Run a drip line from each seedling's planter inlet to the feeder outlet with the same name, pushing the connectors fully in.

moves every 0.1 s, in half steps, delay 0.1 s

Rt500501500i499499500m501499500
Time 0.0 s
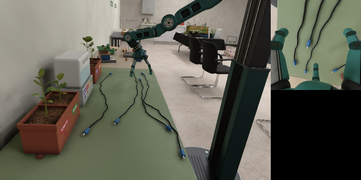C522 R508590562500600500400500506148t500416653i573542653m427542653e549509545

Rt500502500i495497501m505497501
Rt500521506i485491505m515491505
Rt500522506i485491504m515491504
Rt500522505i485491503m515491503
Rt500526501i485491502m515491502
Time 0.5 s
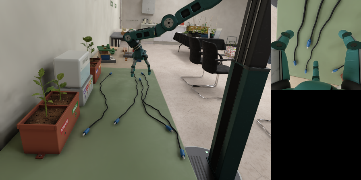C522 R508590562500600500400500506122t500432657i561535656m439535656e549509545

Rt500529498i485491501m515491501
Rt500529495i485491500m515491500
Rt500528492i485491499m515491499
Rt500526489i486492498m514492498
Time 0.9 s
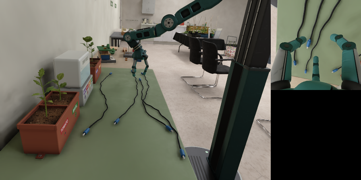C522 R508590562500600500400500506072t500466657i543525658m457525658e549509545

Rt500525487i489494498m511494498
Rt500523484i492495497m508495497
Rt500520483i494497497m506497497
Rt500517485i495497497m505497497
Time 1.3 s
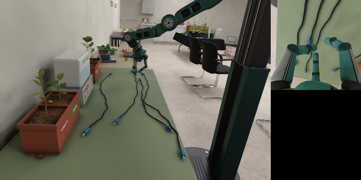C522 R508590562500600500400500506028t500499641i528516655m472516655e549509545

R501500504500502500500t500514488
R504502517502506502500t500513484
R506504539505516507500t500513485
R514508567507526509500t500508489
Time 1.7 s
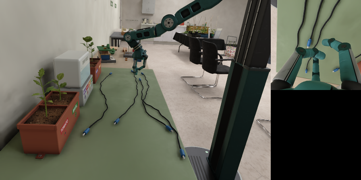C522 R508590563499600501400499508033t500520623i524514653m476514653e550509546

R525510591510538514500t500504492
R538510611514546516500
R556508626516554517500t500501496
R575504635517562519500t500500496
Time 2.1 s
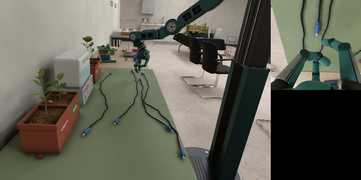C522 R513592582491599509407489534038t500528610i524514652m476514652e559515554

R595500638519566519500t500500496
R614496630522568517500t500500496
R630492618522570517500
R639488602520568517500
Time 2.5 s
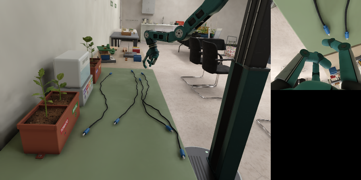C522 R533592613487595529436470571039t500528605i524514652m476514652e577525563

R641484584520566515500t500501501
R636482563519562511500
R623480543517554509500t500501502
R605482528515544508500t500500502
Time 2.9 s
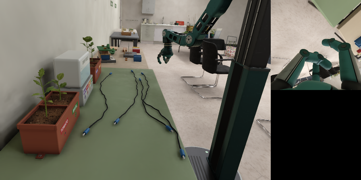C522 R564589632496588547481454587039t500529604i524514652m476514652e595533563

R584486517511536506500
R559490509508526503500t500500501
R532494505504514503500
hold
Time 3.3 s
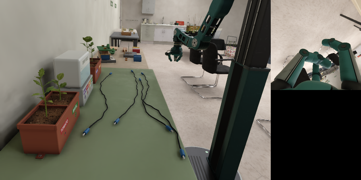C522 R584585637505584554508446584039t500529606i524514652m476514652e604537559

hold
R498500500
hold
B501500501
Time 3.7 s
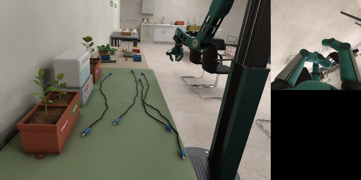C522 R585585637506584554510446583039t500530607i524514652m476514652e605537559

B507500505
B517500512
B528501521
R490502498500500498500 B539501529
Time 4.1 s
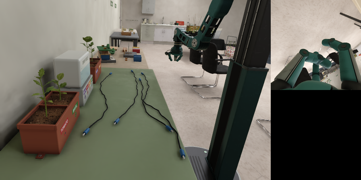C522 R581585636505584554509446584040t500530607i524514652m476514652e601537558

B548501535
B555502540
B560503545
B564503546
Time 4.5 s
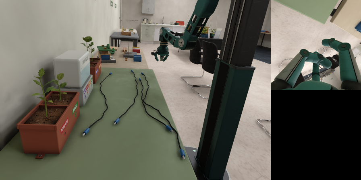C522 R548585630499584554499446584040t500530607i524514652m476514652e577537554

B566503546
B565503546
B563503546
B558502542
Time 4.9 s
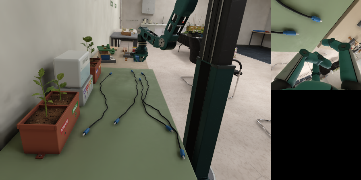C522 R505585616492584554487446583040t500530607i524514652m476514652e545537545

B551502537
B544502532
B535501525
B524501515
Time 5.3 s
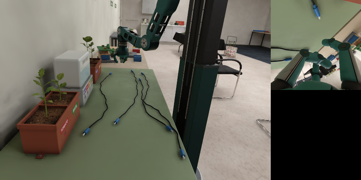C522 R472585599486584552477446581040t500530607i524514652m476514652e520537534

R505498503 B512501508
hold
hold
hold
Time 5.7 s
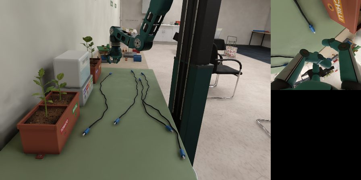C522 R463585594484584552475446580039t500530607i524514652m476514652e513537531

hold
hold
B500500500 E498499
E481496
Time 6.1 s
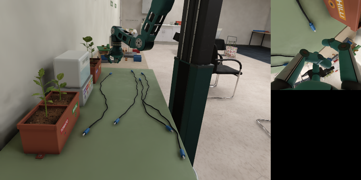C522 R464585595484584552475446580040t500530607i524514652m476514652e513537531

E452489
E420483
E402478
E404479
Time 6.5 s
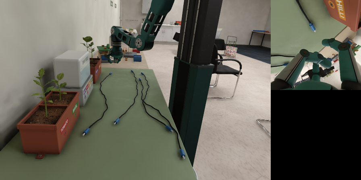C522 R464585595484584552475446580039t500529607i524514652m476514652e513537531

E428484
hold
hold
hold
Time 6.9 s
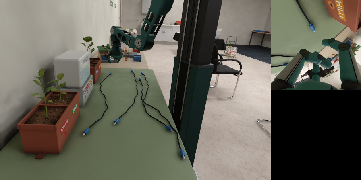C522 R464585595484584552475446580040t500530607i524514652m476514652e513537531

hold
hold
hold
hold
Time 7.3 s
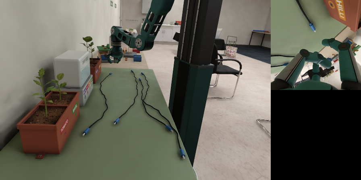C522 R464585595484584552475446580040t500530607i524514652m476514652e513537531

R496508500
R492518500498500500500
R484532501496500500500
R478546501496500498500
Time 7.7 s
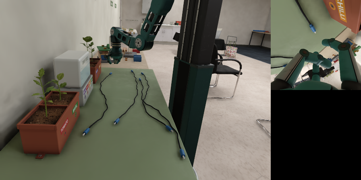C522 R463587595484584552475446580040t500530607i524514652m476514652e513537531

R474556499496502498500
R474558499494502498500
R484552499
R492542500
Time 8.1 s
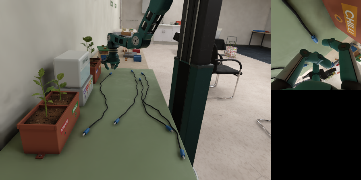C522 R458599595486586549475449583040t500530607i524514652m476514652e508534535

R498528500
R500514500
R502506500
hold
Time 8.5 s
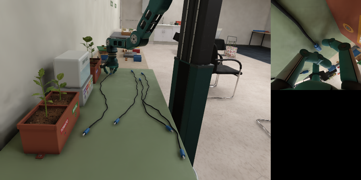C522 R457605595486587548475450583039t500530607i524514652m476514652e506532536

hold
hold
Ri494496501m506496501
hold
Ri494496501m506496501
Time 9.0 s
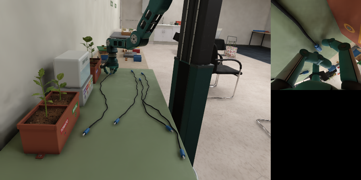C522 R457606595486587548475450583038t500530607i523513653m477513653e506532536

Ri492496500m508496500
Ri493496500m508495499
Ri493496500m509495499
Ri492495498m510494497
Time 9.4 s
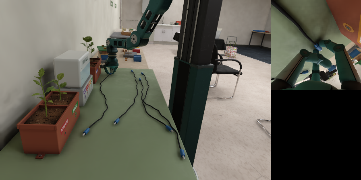C522 R457605595486586548475450583027t500530607i516509654m485509654e506532536

Ri492495498m511493495
Rm513492493
hold
hold
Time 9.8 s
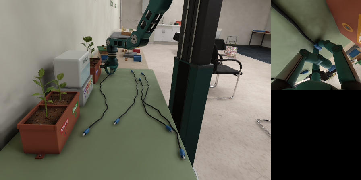C522 R457605595485586548475449583024t500530607i514508655m487507654e506532536

hold
R500496500m511494494
R500484500500500500500m510494494
R500468500
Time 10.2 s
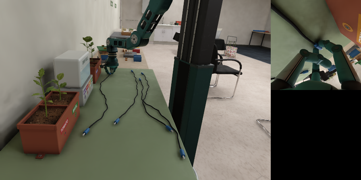C522 R457605595486586548475450583023t500530607i515509656m489506654e506533536

R500460500
R500464500
R500476500
R500488500
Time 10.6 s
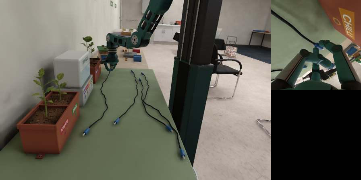C522 R457597595485586548475449583022t500530607i515509656m490505653e507533535

hold
hold
R500500500500494500500
R500498498500486500500
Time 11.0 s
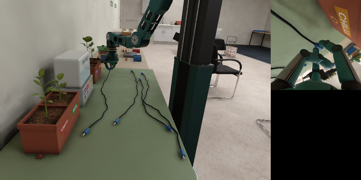C522 R457596595486586548475450583022t500530607i515509656m490505653e507533535

R502496496498476498500
R504494496496466498500
R504494496496454496500
R504494494498446496500
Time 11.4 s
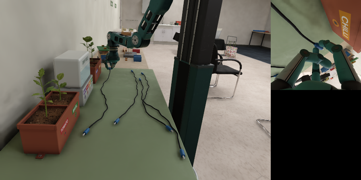C522 R457595594478587544461451578022t500530607i515509656m490505653e508534535

R502494494498444496500
R502494494496442494500
R502494496498442494500
R500494496498444494500
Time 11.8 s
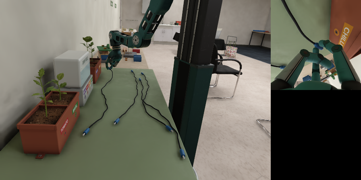C522 R457594593465589530430454555022t500530607i515509656m491505653e509534536

R498494498500444494500
R498496498500442494500
R498502498500442494500
R494506498500446494500
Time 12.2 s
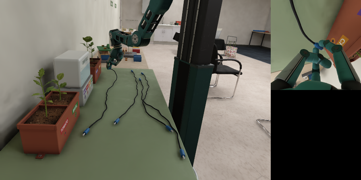C522 R457593592460591513412458521022t500530607i515509656m491505653e508532538

R484512491502454496500
R473520483502466496500
R471520481502480498500
R476516487
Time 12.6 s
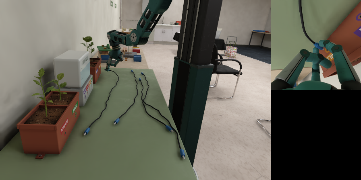C522 R454596589461592499409461489022t500530607i515509656m491505653e505530540

R488510492500500500500
hold
hold
hold
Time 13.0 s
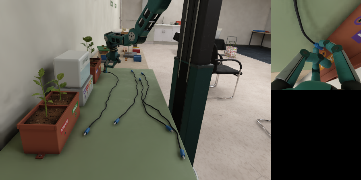C522 R450598587461592499409461486022t500530607i515509656m491505653e503529539

R500500504500498500500
R496498508498494500500
R496498510498490500500
R496496512500490500500
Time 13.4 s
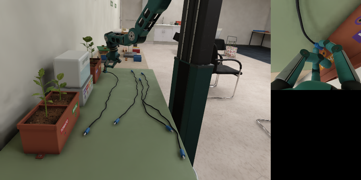C522 R450598588461592497409461484022t500530607i515509656m491505653e502529541

R496498514500490500500
R494496514498490500500
R496498512498490498500
R496498512498490498500
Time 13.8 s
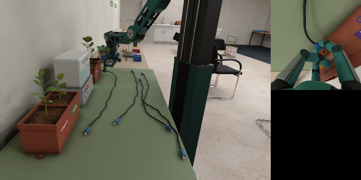C522 R449597591462592493411461478022t500530607i515509656m491505653e500526544

R496498510500490500500
R494496508500492500500
R492498504
R488498502
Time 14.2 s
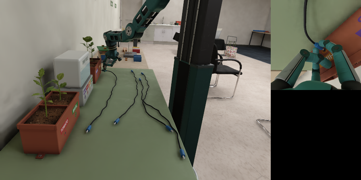C522 R448597593463592490412462472022t500530607i515509656m491505653e498522547

R486500498502510502500
R486500496504518502500
R484498495504522502500
R486498498502522502500
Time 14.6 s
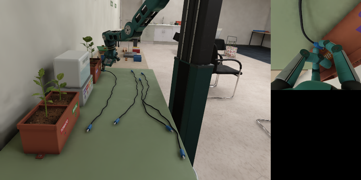C522 R446597593462592492411461475022t500530607i515509656m491505652e496521547

R488498500502514500500
R490498502500506500500
R492498502500502502500
R492500502
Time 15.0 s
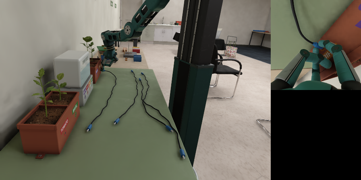C522 R445597592462592498408462486021t500530607i515508656m491505652e496521546

hold
hold
Rt500499497i508505501m494504500
Ri506504499
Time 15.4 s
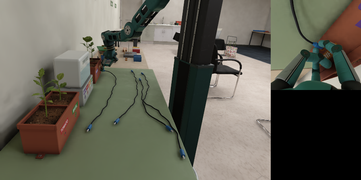C522 R445597592462592498409462486021t500530606i515508656m491505652e496522546

Ri506504499m494504499
Ri506504499m494504499
Rt500500501i504502499m492504500
Ri502501498m491505501
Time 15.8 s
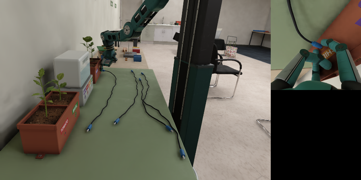C522 R443597593461592498409461486031t500529604i522513655m485509650e496521546

Rt500501502i500500499m489506502
Rt500501502m488507503
Rm487508503
Rm486508504
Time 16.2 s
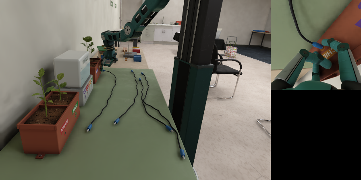C522 R444597592461592498409461487039t500530606i523513654m477513652e496522546

hold
Rm491505502
Rm495503501
R500502502500502504500m499500499
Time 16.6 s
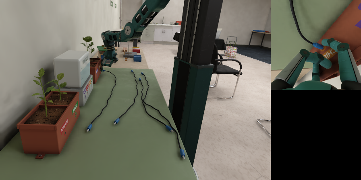C522 R445597592461592498409461487042t500530607i523513654m472516654e496522546

R508504500500504508500m503498498
R518510497500508512500m506497497
R524512495502512514500i500500499m505497498
R522508495502510512500m502499500
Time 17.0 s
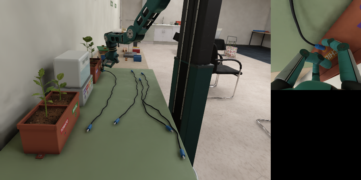C522 R447599592455589500411455491040t500530606i523513654m476514652e501526544

R514504496500506510500
hold
R500504500
hold
